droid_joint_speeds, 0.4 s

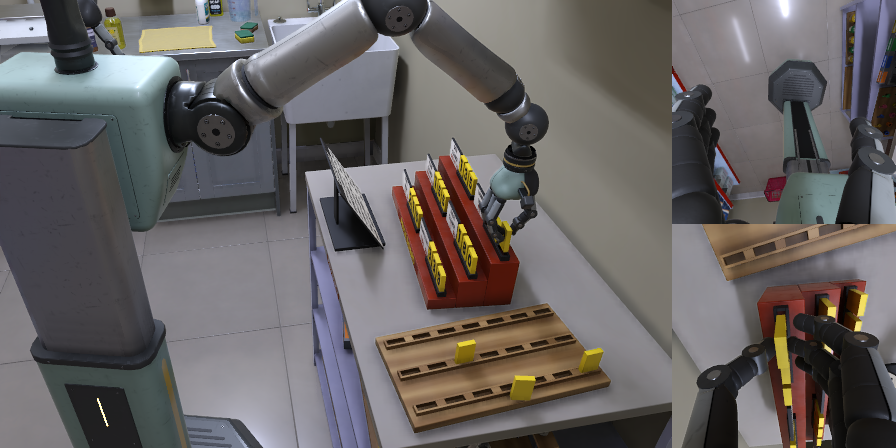R joints 3 130 -73 88 -23 41 -14, 159 -777 191, -1 0 -100, -17 98 0, 6, tips 0 -15 144, 23 18 147, 0 9 146, -23 18 147. L joints 156 33 -115 121 -75 53 -97, 381 150 433, 0 0 -100, 0 -100 0, 126, tips 0 76 145, 23 -74 147, 0 -74 147, -23 -74 147. Torso joints 793. Base. Camera -849 -524 890, 82 8 -57, 9 -100 0

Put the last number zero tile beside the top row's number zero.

[0.00, -0.03, -0.01, 0.00, 0.01, -0.03, 0.00, 1.00, 0.000, 0.000, 0.000, 0.000, 0.000, 0.000, 0.000, 0.000, 0.000, 0.000, 0.000, 0.000, 0.00, 0.00, 0.00, 0.00, 0.00, 0.00, 0.00, 0.00, 0.000, 0.000, 0.000, 0.000, 0.000, 0.000, 0.000, 0.000, 0.000, 0.000, 0.000, 0.000, 0.000, 0.000, 0.000, 0.000]
